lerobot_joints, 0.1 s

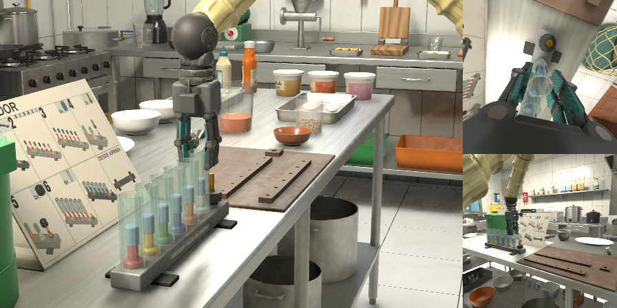R joints 136 17 31 97 -40 -56 -27, 770 -111 1026, -1 0 -100, -92 39 1, 37. Torso joints 623. Base. Camera 803 1325 1388, -6 -97 -24, -100 7 -1
{"j1.pos": 135.9, "j2.pos": 16.7, "j3.pos": 30.8, "j4.pos": 97.2, "j5.pos": -40.1, "j6.pos": -55.6, "j7.pos": -27.4, "grip.pos": 33, "t1.pos": 622.7, "forward.pos": 0.0, "left.pos": 0.0, "turn_left.pos": 0.0}

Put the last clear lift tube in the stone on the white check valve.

{"j1.pos": 135.5, "j2.pos": 16.5, "j3.pos": 30.6, "j4.pos": 97.3, "j5.pos": -40.3, "j6.pos": -54.9, "j7.pos": -27.3, "grip.pos": 24, "t1.pos": 622.7, "forward.pos": 0.1, "left.pos": 0.1, "turn_left.pos": 0.0}
